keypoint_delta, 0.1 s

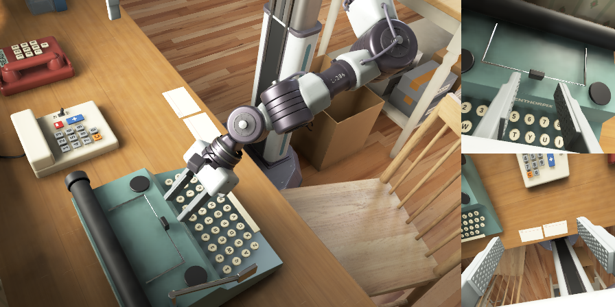R -234 431 774, 0 100 0, -54 0 84, 104. L -63 674 425, -60 70 -39, -54 0 84, 46. Camera 1598, 5 76 65, 100 -7 0

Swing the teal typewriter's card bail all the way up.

R500500500499500500500500500 L487517489503500498497501505
